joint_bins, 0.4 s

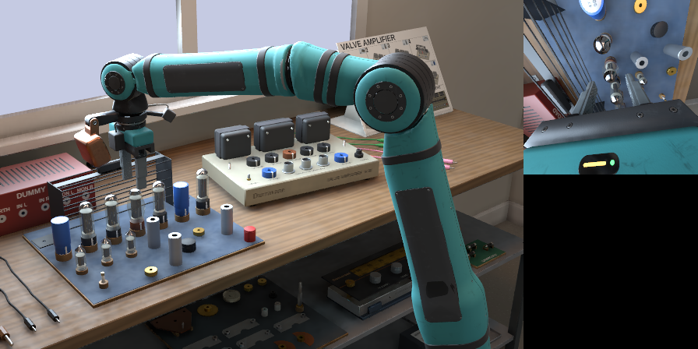R joints -16 13 86 0 81 -62, 760 198 143, 0 0 -100, -98 20 0, 52. Camera -352 1100 762, 59 -70 -40, -76 -64 1

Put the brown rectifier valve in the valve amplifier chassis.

128 129 140 128 115 126 121
